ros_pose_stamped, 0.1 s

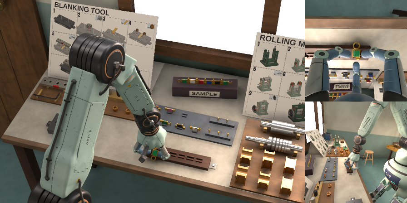R 375 -155 824, 19 -4 -98, 60 79 8, 29, tips 0 -23 133, 19 12 132, -20 11 132. Camera -641 -396 2171, 67 16 -73, 18 -98 -5
pose: {position: {x: 0.3749, y: -0.1548, z: 0.8245}, orientation: {x: 0.320, y: 0.942, z: 0.010, w: 0.098}}
gripper: {position: 0.0294}
thumb: {thumb_x: 0.0000, thumb_y: -0.0227, thumb_z: 0.1329}
index: {index_x: 0.0194, index_y: 0.0116, index_z: 0.1323}
middle: {middle_x: -0.0197, middle_y: 0.0115, middle_z: 0.1323}

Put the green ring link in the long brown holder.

pose: {position: {x: 0.3750, y: -0.1548, z: 0.8195}, orientation: {x: 0.320, y: 0.942, z: 0.010, w: 0.098}}
thumb: {thumb_x: 0.0000, thumb_y: -0.0225, thumb_z: 0.1329}
index: {index_x: 0.0188, index_y: 0.0111, index_z: 0.1326}
middle: {middle_x: -0.0198, middle_y: 0.0116, middle_z: 0.1323}
